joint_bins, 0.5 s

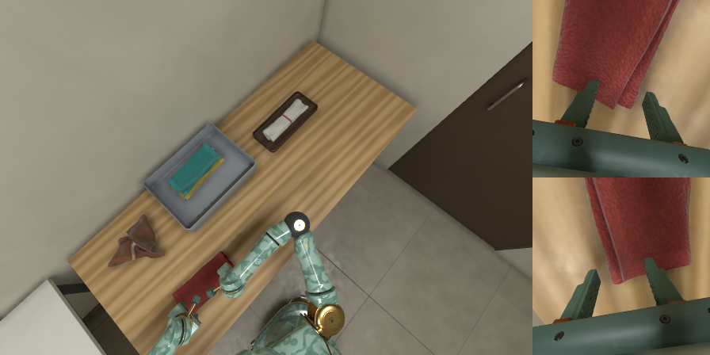R joints 129 32 -94 124 -121 103 -29, 497 -89 40, 21 3 -98, 98 -2 20, 56. L joints 134 36 -100 123 -117 98 -32, 514 120 39, 21 0 -98, -98 -4 -21, 56. Torso joints 89. Base. Camera 388 -218 1180, 25 -22 -94, -71 -70 -2

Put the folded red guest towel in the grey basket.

120 128 122 128 121 122 131 129 120 128 124 129 122 122 133 130 128 128 128 128
